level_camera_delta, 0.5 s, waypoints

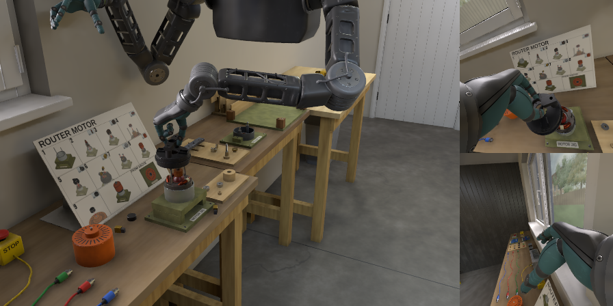R -412 147 1219, 19 66 -72, -82 -29 -49, 96, tips 15 -12 123, 21 106 124, 4 106 125, -13 107 122. L -164 450 1118, 2 98 20, 99 0 -11, 11, tips 14 -28 124, 16 -64 125, 6 -45 63, -10 -43 56. Base. Camera 1548, 0 40 92, 100 1 0

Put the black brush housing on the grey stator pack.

R500500500 L506505532500537499489t504478493i502520493m500500500r500500500 B500500500
